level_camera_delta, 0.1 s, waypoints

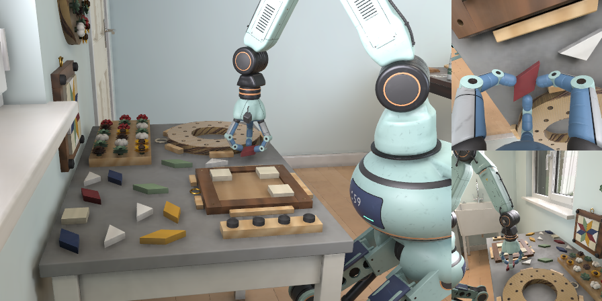R 70 411 1239, 1 100 -1, -81 1 59, 36, tips 0 -27 133, 21 13 132, -21 14 132. Base. Camera 443, 0 32 95, 100 -1 0

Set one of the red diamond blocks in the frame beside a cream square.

R500481483500495500485t500503499i499498499m502497499 B501500500
